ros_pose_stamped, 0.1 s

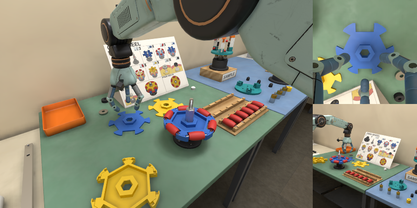R 643 -94 84, -1 1 -100, 94 35 -1, 62, tips 0 -39 146, 34 19 146, -34 19 146. Base. Camera 214 167 376, 62 -60 -51, -71 -71 -2
pose: {position: {x: 0.6431, y: -0.0937, z: 0.0838}, orientation: {x: -0.570, y: -0.822, z: 0.000, w: 0.005}}
gripper: {position: 0.0622}
thumb: {thumb_x: 0.0000, thumb_y: -0.0393, thumb_z: 0.1461}
index: {index_x: 0.0340, index_y: 0.0193, index_z: 0.1464}
middle: {middle_x: -0.0337, middle_y: 0.0195, middle_z: 0.1463}
base: {forward: 0.0000, left: 0.0000, turn_left: 0.000}

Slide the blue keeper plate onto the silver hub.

pose: {position: {x: 0.6420, y: -0.0939, z: 0.0839}, orientation: {x: -0.571, y: -0.821, z: -0.001, w: 0.004}}
gripper: {position: 0.0621}
index: {index_x: 0.0341, index_y: 0.0193, index_z: 0.1463}
middle: {middle_x: -0.0343, middle_y: 0.0192, middle_z: 0.1463}
base: {forward: 0.0001, left: -0.0002, turn_left: 0.000}
